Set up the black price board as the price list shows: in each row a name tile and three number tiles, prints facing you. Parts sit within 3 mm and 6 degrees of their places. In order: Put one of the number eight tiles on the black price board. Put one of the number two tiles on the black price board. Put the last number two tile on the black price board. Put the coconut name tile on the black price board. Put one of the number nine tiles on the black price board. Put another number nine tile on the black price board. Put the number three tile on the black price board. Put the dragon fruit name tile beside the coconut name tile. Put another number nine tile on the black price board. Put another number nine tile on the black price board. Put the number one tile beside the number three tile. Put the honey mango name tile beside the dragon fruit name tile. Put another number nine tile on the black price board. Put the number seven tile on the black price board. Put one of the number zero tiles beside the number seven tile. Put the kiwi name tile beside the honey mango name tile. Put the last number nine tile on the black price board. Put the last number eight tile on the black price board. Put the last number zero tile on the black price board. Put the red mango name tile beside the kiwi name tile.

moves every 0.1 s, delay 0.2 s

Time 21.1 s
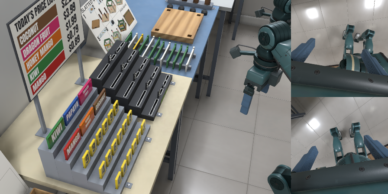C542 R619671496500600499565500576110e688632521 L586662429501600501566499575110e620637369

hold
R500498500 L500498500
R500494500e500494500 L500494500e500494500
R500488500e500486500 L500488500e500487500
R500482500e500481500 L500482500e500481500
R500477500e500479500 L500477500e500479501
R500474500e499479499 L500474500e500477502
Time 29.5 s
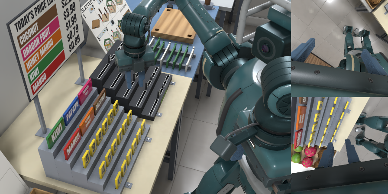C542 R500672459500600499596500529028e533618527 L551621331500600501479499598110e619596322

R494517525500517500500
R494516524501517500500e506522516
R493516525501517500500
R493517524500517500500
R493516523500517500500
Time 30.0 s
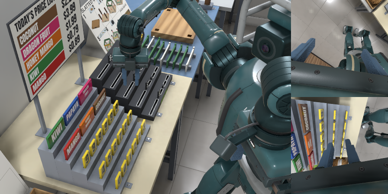C542 R496681472500600500600500496028e535630536 L551621331500600501479499598110e619596322

R495513519500513500500
R496509514500510500500e504515507
R498505507e501511504
R499501502
R500499500501500501500
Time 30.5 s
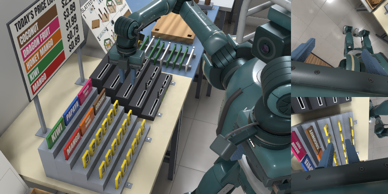C542 R493688484500600499595500469028e539639542 L551621331500600501479499598110e619596322

hold
R500500500500500500500
R500499500
R500494500
R501492500
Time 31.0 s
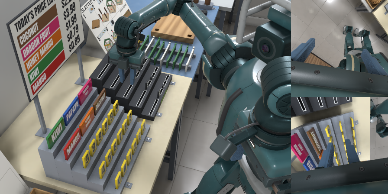C542 R493688484500600500595500468028e539640542 L551621331500600501479499598110e619596322

R501509499
R502530499
R502546499500500499500
R502552499
R503554499e496518501
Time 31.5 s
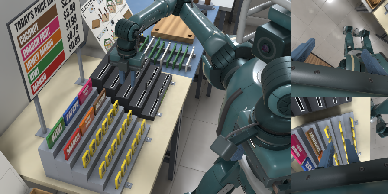C542 R493693484500600500595500468028e539642543 L551621331500600501479499598110e619596322

R503553498499499500500e494520499
R502549499e495516500
R501543500e494514498
R501534499500500500500e494512498
R501524499e494508496
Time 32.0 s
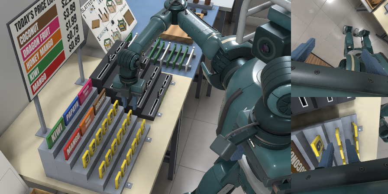C542 R494721483501600500595499469028e537651543 L551620331500600501479499598110e619596322

R500513500
hold
hold
hold
R499500500500500500472
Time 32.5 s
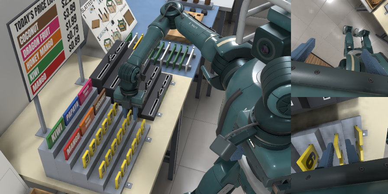C542 R494732483501600500595499468028e534654542 L551621331500600501479499598110e619597322

R498500500
R498500500
hold
hold
R500498500
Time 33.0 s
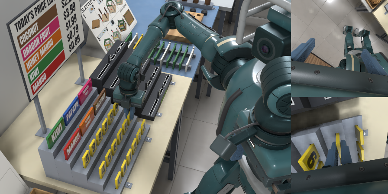C542 R494732483501600500595499468008e534654542 L551621331500600501479499598110e619597322

R500488500
R500476501
R500464505
R499457511
R497458521
